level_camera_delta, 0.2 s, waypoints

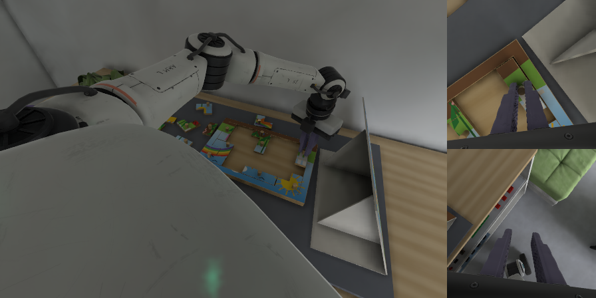R 393 265 -135, 25 97 3, 10 0 -100, 34. L 274 515 477, 10 99 8, 62 0 -78, 12. Base. Head 55 47. Camera 569, 0 73 68, 100 0 0

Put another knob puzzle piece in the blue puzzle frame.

L500502501500500500488 B500500500
